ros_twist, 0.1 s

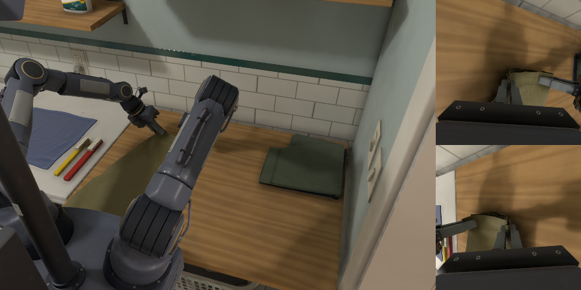R 643 -38 51, 24 46 -86, 13 -89 -44, 8. L 645 79 53, 24 -46 -85, -14 -89 44, 6. Base. Camera -366 -489 927, 73 24 -64, 30 -95 -1

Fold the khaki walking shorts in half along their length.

right_twist: {linear: {x: -0.017, y: -0.006, z: 0.027}, angular: {x: 0.10, y: -0.17, z: 0.04}}
right_gripper: {position: 0.005}
left_twist: {linear: {x: -0.011, y: 0.006, z: 0.040}, angular: {x: -0.13, y: -0.32, z: -0.04}}
left_gripper: {position: 0.007}
cmd_vel: {linear: {x: 0.000, y: 0.000}, angular: {z: 0.00}}
